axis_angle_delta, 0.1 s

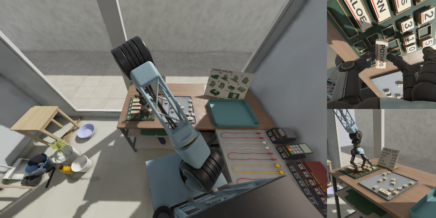R 706 141 78, 0 -5 -100, 75 -66 4, 28, tips 0 -28 176, 30 112 166, 0 24 179, -30 113 166. Camera 13 182 908, 60 -18 -78, -29 -96 0

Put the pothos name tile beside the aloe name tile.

position: -1.1 5.9 0.0; rotation: 0.00 0.00 1.00 12.0; gripper: 1.4; thumb: 0.0 0.3 -0.1; index: 0.0 0.0 0.0; middle: 0.0 -0.5 -0.1; ring: 0.0 0.0 0.0
